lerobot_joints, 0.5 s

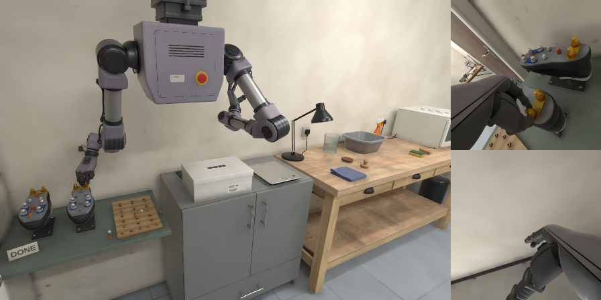R joints -46 18 140 42 64 -153, 237 -423 664, 2 -73 68, 82 40 41, 96, tips 15 -12 123, 26 105 124, 5 106 125, -16 106 122, -40 102 103. L joints 14 4 61 -17 -105 144, 370 388 190, 0 -1 -100, 83 -55 0, 2, tips 14 -34 124, 21 -58 126, 5 -44 71, -11 -40 63, -27 -38 57. Torso joints 755. Base. Camera -971 302 813, 83 -43 -34, -45 -89 3
{"right_j1.pos": -46.5, "right_j2.pos": 17.6, "right_j3.pos": 139.5, "right_j4.pos": 41.9, "right_j5.pos": 64.1, "right_j6.pos": -152.5, "right_grip.pos": 100, "right_thumb_x.pos": 15.0, "right_thumb_y.pos": -12.1, "right_thumb_z.pos": 123.1, "right_index_x.pos": 25.9, "right_index_y.pos": 105.4, "right_index_z.pos": 124.4, "right_middle_x.pos": 5.0, "right_middle_y.pos": 106.3, "right_middle_z.pos": 125.3, "right_ring_x.pos": -16.1, "right_ring_y.pos": 106.2, "right_ring_z.pos": 121.7, "right_little_x.pos": -39.7, "right_little_y.pos": 102.0, "right_little_z.pos": 103.2, "left_j1.pos": 14.4, "left_j2.pos": 4.0, "left_j3.pos": 60.6, "left_j4.pos": -16.9, "left_j5.pos": -105.4, "left_j6.pos": 144.3, "left_grip.pos": 2, "left_thumb_x.pos": 14.3, "left_thumb_y.pos": -33.5, "left_thumb_z.pos": 124.0, "left_index_x.pos": 21.4, "left_index_y.pos": -58.1, "left_index_z.pos": 125.8, "left_middle_x.pos": 5.0, "left_middle_y.pos": -43.5, "left_middle_z.pos": 70.9, "left_ring_x.pos": -11.4, "left_ring_y.pos": -40.2, "left_ring_z.pos": 62.9, "left_little_x.pos": -27.1, "left_little_y.pos": -37.8, "left_little_z.pos": 56.6, "t1.pos": 755.4, "forward.pos": 0.0, "left.pos": 0.0, "turn_left.pos": 0.0}

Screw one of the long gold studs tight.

{"right_j1.pos": -46.5, "right_j2.pos": 17.7, "right_j3.pos": 139.5, "right_j4.pos": 41.9, "right_j5.pos": 64.1, "right_j6.pos": -152.5, "right_grip.pos": 100, "right_thumb_x.pos": 15.0, "right_thumb_y.pos": -12.0, "right_thumb_z.pos": 123.1, "right_index_x.pos": 25.9, "right_index_y.pos": 105.4, "right_index_z.pos": 124.4, "right_middle_x.pos": 5.0, "right_middle_y.pos": 106.3, "right_middle_z.pos": 125.3, "right_ring_x.pos": -16.1, "right_ring_y.pos": 106.2, "right_ring_z.pos": 121.8, "right_little_x.pos": -39.7, "right_little_y.pos": 102.0, "right_little_z.pos": 103.2, "left_j1.pos": -3.8, "left_j2.pos": 2.1, "left_j3.pos": 79.8, "left_j4.pos": -35.7, "left_j5.pos": -76.7, "left_j6.pos": 95.9, "left_grip.pos": 0, "left_thumb_x.pos": 16.0, "left_thumb_y.pos": -48.2, "left_thumb_z.pos": 119.2, "left_index_x.pos": 20.4, "left_index_y.pos": -42.2, "left_index_z.pos": 119.9, "left_middle_x.pos": 5.0, "left_middle_y.pos": -43.6, "left_middle_z.pos": 64.9, "left_ring_x.pos": -11.4, "left_ring_y.pos": -41.2, "left_ring_z.pos": 57.3, "left_little_x.pos": -27.2, "left_little_y.pos": -38.8, "left_little_z.pos": 52.7, "t1.pos": 755.5, "forward.pos": 0.0, "left.pos": -0.1, "turn_left.pos": 0.0}
